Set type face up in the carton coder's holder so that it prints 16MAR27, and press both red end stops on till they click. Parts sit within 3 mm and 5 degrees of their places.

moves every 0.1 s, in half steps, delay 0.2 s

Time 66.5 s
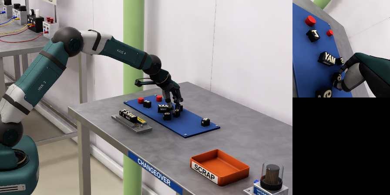C520 R533674698519597486561500580014t515524625i515563626m507544569e440592632

R505502498521540523500
R505502498521540519500
R505502498520536516500
R503502497517530513500
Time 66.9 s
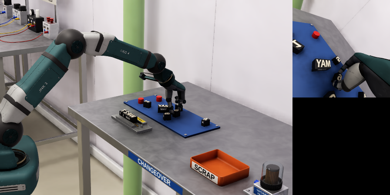C520 R533674698502600498580500560014t515524625i515563626m507544568e442593632

R503502497511518506500
R501502498
hold
hold
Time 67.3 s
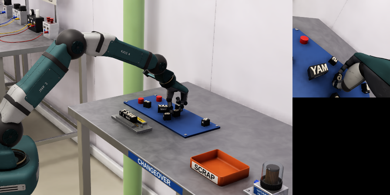C520 R533674698498600504586500550014t515524625i515563626m507544568e442593632

hold
R500492500t501512498i501490498m500500499
R500482500t502516496i502486496m500500497
R498462499t502516496i503485496
R491448495m500500497
R477448483m500501498
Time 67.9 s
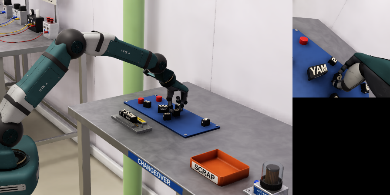C520 R533670698498600504586500550013t516525625i515563626m507544566e441592631

R459458472
R439476458
R423490449500498500500i501484495m500501498
R415498442
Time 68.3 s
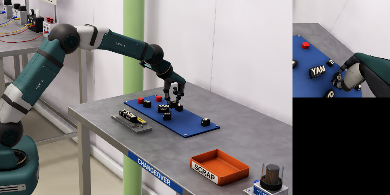C520 R525662693498600504586499551013t516526624i516563626m507545564e433584626

R413500441498498499500
R415506442
R417510443
R427512451
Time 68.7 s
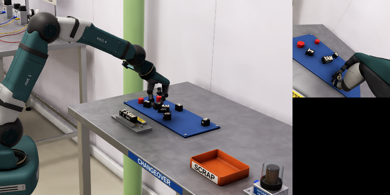C520 R510662683499600504586498551014t516525624i515563626m507546562e418575616

R438510460
R461510474497498501500
R480506486
R493504495
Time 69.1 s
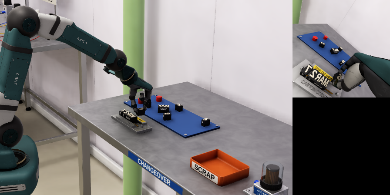C520 R496664673499600504586499552014t516525624i515563626m507546562e408571609

hold
hold
hold
hold
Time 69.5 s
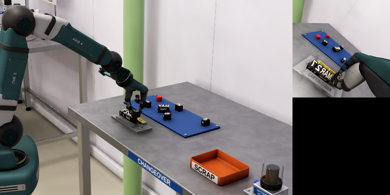C520 R494665672499600503585499552014t516525624i515563626m507546562e407571608

R499504497500496496500
R497510497499492491500
R497516497
R498518499
R499518502501498498500
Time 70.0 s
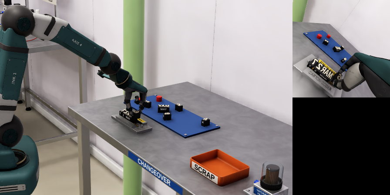C520 R494667672503600503583496555014t516525624i515563626m507546562e407571608

R499516502
R499514502t500514497
R500510500
R500508500
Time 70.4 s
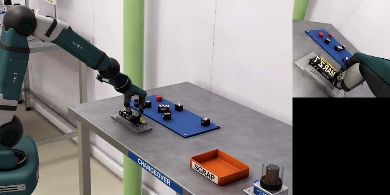C520 R494670672503600503583496556014t516525625i515563626m507546562e409572609

R497506501
hold
R497502501
R498504499
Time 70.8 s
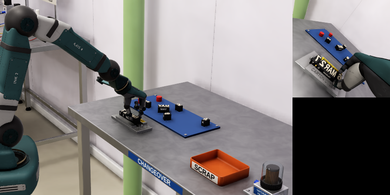C520 R494671673504600503583495556014t516525625i515563626m507546562e409572610

R498506499
hold
hold
hold
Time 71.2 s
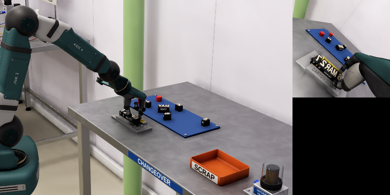C520 R493672673504600503583495556014t516526625i515563626m507546562e409572610

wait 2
R500500500t500507499i501492498
R500498500t500499500i500499500
Rt500498500i500502500
R498496499t500496500i500504500
R500490500t500491500i500513499m500500502
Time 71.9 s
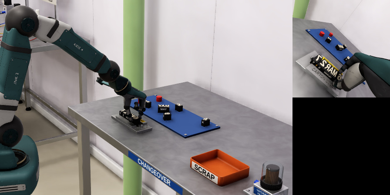C520 R493672673503600503583495556017t516523625i515565627m507546562e409572610

R500482500m500497504
R500470504t500498500i500507499m500497508
R502462511497496501500i500500499m500498508
R507470533496490500500i500498500m500500506
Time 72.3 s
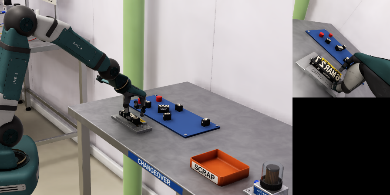C520 R493668673503600503583495556028t516516625i515576626m507543567e408571609

R512484558493486502500t499502500m499501504
R518496582490480503500
R521500598489476502500m500501502
R520502606489474502500
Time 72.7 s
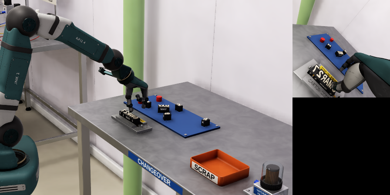C520 R496664683502600498577499564025t515519625i515574626m506543573e412573614

R519502608489474502500
R519506608489476500500
R518514605489476500500
R516518594491480501500
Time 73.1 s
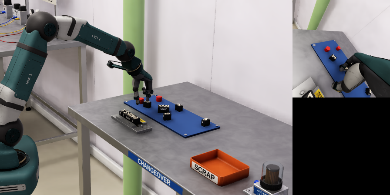C520 R501665707502599489563508578025t515519625i515574626m507544574e424581628

R513518578494484500500
R506514552496490499500
R503510527498494499500
R500504511
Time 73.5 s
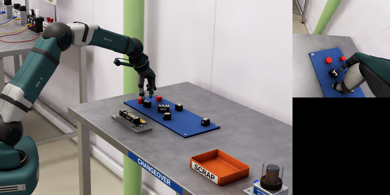C520 R504668720502599484554512583025t515519625i515574626m507544574e431591640

hold
hold
hold
hold
R501506496t500506500i500494500
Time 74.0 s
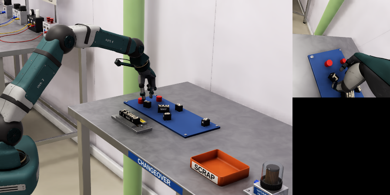C520 R504669721503599484554512583025t515519625i515574626m507544574e432592641

R501512496
R503520497t500506500i500494500
R503524497t500506500i500494500
R501524496500502500500t500506500i500494500
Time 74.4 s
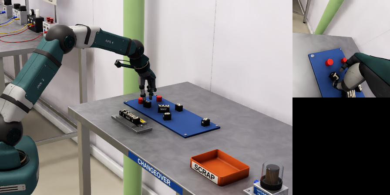C520 R504671721503599484554512583017t515525625i515569626m507544574e432592641

R501520498t500506500i500493500
R500512500t500506500i501493500
Rt500506500i501493500
Rt500503499i500497499
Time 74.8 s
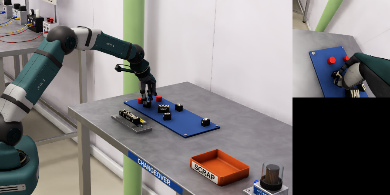C520 R505675720503599484554512583007t515531625i515562626m507544574e433593641

Rt501507497i501493497m500500498
R500502500t501508497i501492497m500500497
R500502500499498497500t501509498i502491498
R497502501497486492500m500500497
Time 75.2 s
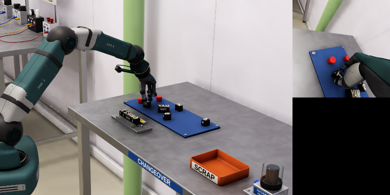C520 R505675720503599484554512583006t515532624i515561626m507544573e433593641

R497502501492472486500i501492498m500500497
R495502502489460479500
R493504502489454472500m500500497
R491504501490452469500
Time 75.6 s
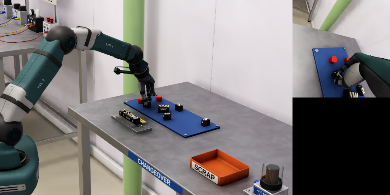C520 R505675720515597481540512591006t515532625i516560626m507544569e432592641

R492504499491454467500m500500497
R493506497494456464500
R493504497497458463500m500500497
R493504497499464463500
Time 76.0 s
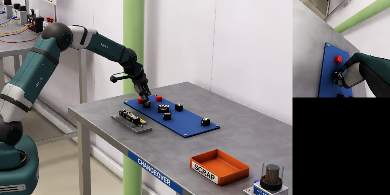C520 R504676721543589484512512599004t515533625i516559626m507544566e428589639

R494504498499472468500
R497504497501484481500
hold
hold
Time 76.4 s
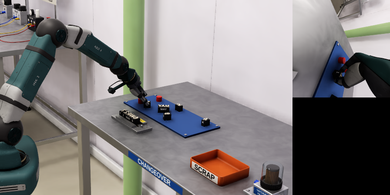C520 R504676720564577495494512599003t515534625i516559626m507544564e425586637

R500500500500500500500
Rt501506498i501495498
Rt500502499i500498499
R502500501t500499500i500500499
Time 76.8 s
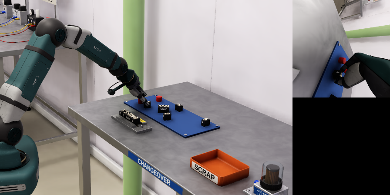C520 R504676721564577495494512599005t515532625i515561626m507544564e425586637

R502498501t500498500i500502500
R500496500t500496500i500504500
R500490500t500489499i500511500m500499504
R500484500t500491500m500500504
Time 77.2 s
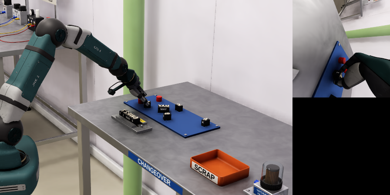C520 R504675721564577495494512599010t515529625i515564626m507544564e425586637

R501474498504508506500t500494500i500506500m500500504
R501466498512518513500t500499500m499500506
R503472497524532522500
R505484498534544530500m500500505
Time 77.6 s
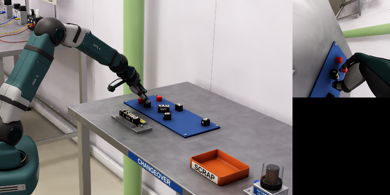C520 R504671720560580494499508600021t515521625i515572625m507544569e424584635

R508494497541554539500m500500502
R508496497544558542500
R507498494546558543500
R505498491548558542500
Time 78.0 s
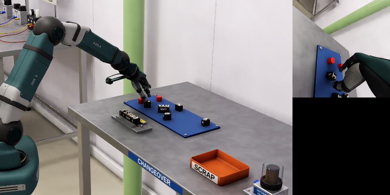C520 R504669720537593500535486592021t515522624i515572626m506543574e424584633

R505498491550558543500
R505500491550558544500
R505502491550556544500
R504504489550554543500
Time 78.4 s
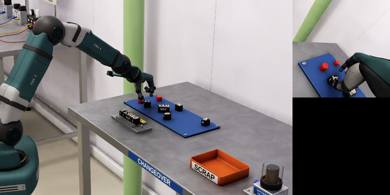C520 R504669720512596524575475562021t515522624i515572626m506543574e425583631

R504502489550552543500
R504504491550550543500
R503504493545544539500
R501504492537536531500
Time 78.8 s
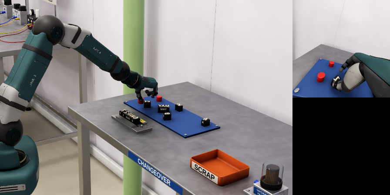C520 R504669719499581558598489517021t515522624i515572626m506543574e425582630

R500502494525524520500
R501502496513512511500
R501500498505504504500
R500500500502502501500
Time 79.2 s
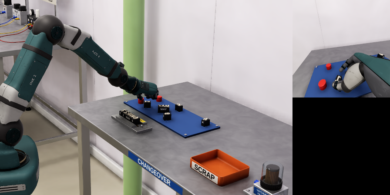C520 R504669719499571570600500502021t515522624i515572626m506543574e425582629

hold
R500500500
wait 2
R502502501496498500500
R501504503492496499500
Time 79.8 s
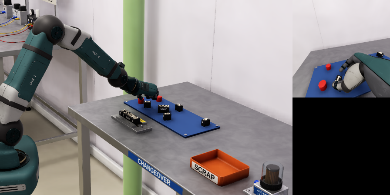C520 R504669718499570571600500501021t515522624i515572626m506543574e425582629

R501512503490494498500
R500520500492496499500
R500522500496498500500
R500516500
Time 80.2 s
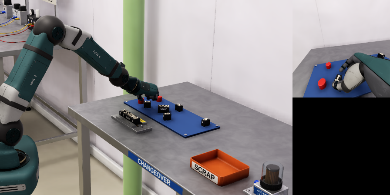C520 R504672719497574567600500504021t515522624i515572626m506543574e426583630

R500508500
hold
hold
hold
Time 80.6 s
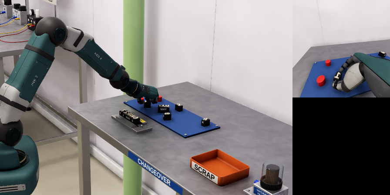C520 R504674719497575566600500504021t515522624i515572626m506543574e427584631

Rt500505500i500495500
hold
Rt500505500i500495500
Rt500505500i500494500
Rt499500500i500497500
Rt500503499i500496499
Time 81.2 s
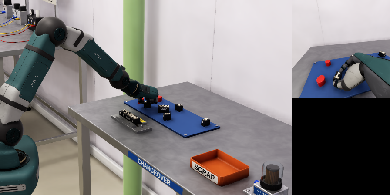C520 R504674719497575566600500504014t515527625i516567626m506543574e427584631

Rt500505498i500495498m500500497
Rt500508498i500494498
Rm500500497
Rt501506499m500500497
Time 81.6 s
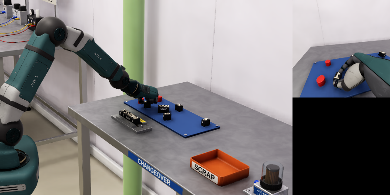C520 R504674719497575566600500504013t515527624i515566625m506543571e427584631

Rm500500497
hold
hold
R500502500
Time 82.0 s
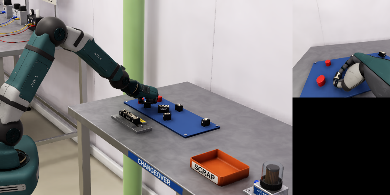C520 R504674719497575566600500504013t515527624i515566625m506544568e427584631

R500502500492496499500
R501500503482488497500
R502498505469480497500
R503498508462472494500
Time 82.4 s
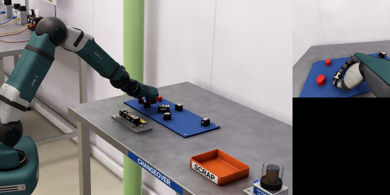C520 R504674719495579562600500508013t516527624i515566625m506543568e427584631

R503498508460466491500
R502498507461464490500
R502498507464462488500t499506499m500501499
R502498507467460485500
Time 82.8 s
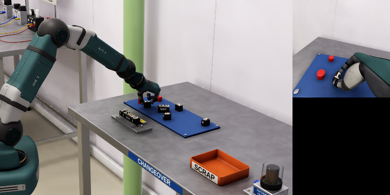C520 R505674719489592536595500530013t516527624i515566625m506543568e428586633

R499498508470458484500
R497500507472458483500
R497500507475458482500
R498500506476456478500
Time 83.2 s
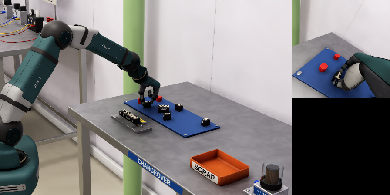C520 R505674720492599512582500557012t515528624i515565625m506544567e430588636

R498500506480458480500
R496502505484464481500
R497502503489474485500
hold
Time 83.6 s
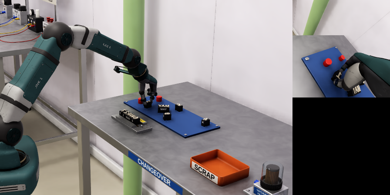C520 R505674720505600496563500578011t515529624i515564625m506544567e430589638

hold
hold
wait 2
R500490500t500509498i501491498
R501476498t500513497i502486497m500500498
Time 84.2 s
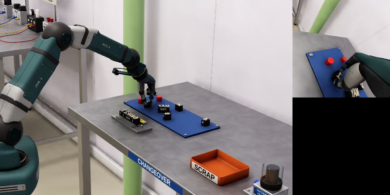C520 R505674720509599494558500581012t515528624i515566625m506544567e430589638

R500456494t501514496m500500497
R499442485500502500500
R495446462502506501500m500500498
R492462437501510503500
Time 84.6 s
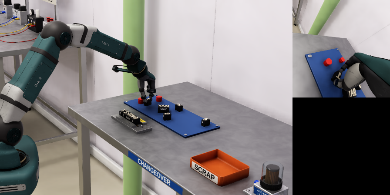C520 R505668719509599494558500581012t514528624i515565626m506544565e428587636

R489480410501514503500
R486492396501516503500
R485498387501518503500
R487500386501520503500
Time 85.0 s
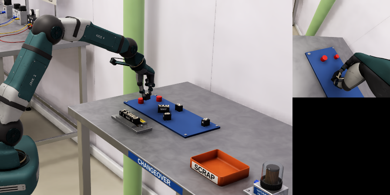C520 R502661703507600495566499575012t514528624i515566626m506544564e421579625

R487506386501520503500
R487512386501520503500
R490516398501520503500
R493516412501518503500
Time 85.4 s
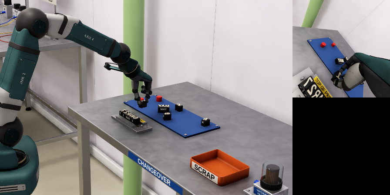C520 R499662683505600496574499567012t514528624i515566626m506544564e412573613

R497512441500512500500
R500508466500506500500
R501504485
hold
